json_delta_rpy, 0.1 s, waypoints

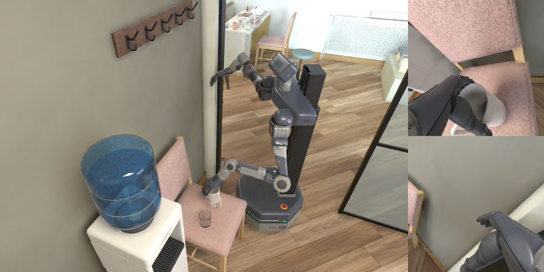R 404 -231 1029, 19 16 -97, 98 -9 17, 96, tips 15 -12 123, 21 106 124, 4 106 125, -13 107 122, -28 104 102. L 459 292 568, 0 0 -100, -97 -26 0, 96, tips 15 14 122, 21 -107 123, 4 -97 125, -12 -96 122, -28 -97 106. Camera 472 1392 1873, 2 -79 -62, -100 -2 -2

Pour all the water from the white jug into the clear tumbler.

{"right": {"position": {"x": 0.0, "y": 0.1, "z": 0.2}, "rotation": {"roll": 0.0, "pitch": -0.1, "yaw": 0.0}}, "left": {"position": {"x": 0.1, "y": -0.9, "z": 0.8}, "rotation": {"roll": 0.0, "pitch": 0.0, "yaw": -0.4}, "grip": 0.82, "thumb": {"thumb_x": 0.1, "thumb_y": -23.1, "thumb_z": 4.7}, "index": {"index_x": 0.0, "index_y": 10.5, "index_z": 3.1}, "middle": {"middle_x": 0.0, "middle_y": 6.0, "middle_z": 0.5}, "ring": {"ring_x": 0.0, "ring_y": -1.4, "ring_z": -0.1}, "little": {"little_x": -0.1, "little_y": -1.1, "little_z": -0.4}}}
